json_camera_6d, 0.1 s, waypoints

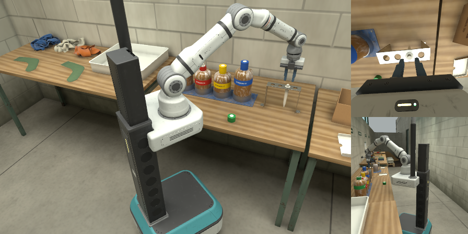R 619 -209 1482, 8 80 60, 89 21 -40, 28. Base. Camera 966, -8 -80 -60
{"arm": {"position": [0.619, -0.209, 1.482], "rotation": [0.449, -0.565, 0.692, 0.890, 0.211, -0.404], "gripper": 0.028}, "base": [0.000, 0.000, 0.000]}

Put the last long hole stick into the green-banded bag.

{"arm": {"position": [0.620, -0.202, 1.487], "rotation": [0.441, -0.568, 0.696, 0.894, 0.206, -0.398], "gripper": 0.025}, "base": [0.000, 0.000, 0.000]}
